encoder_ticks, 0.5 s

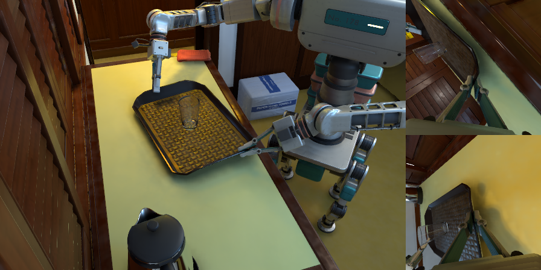R joints -12 67 33 99 -113 82 12, 538 -609 45, 61 29 -74, -44 -66 -62, 6. L joints 88 11 -96 76 -106 26 -134, 689 -166 45, 37 -76 -53, 45 64 -62, 6. Torso joints 241. Camera 1462 105 834, -65 -36 -67, -48 88 0
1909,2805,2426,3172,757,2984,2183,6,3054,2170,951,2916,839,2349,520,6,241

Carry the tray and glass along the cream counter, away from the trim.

1909,2803,2418,3165,763,2980,2168,0,3045,2167,947,2913,816,2339,541,0,241
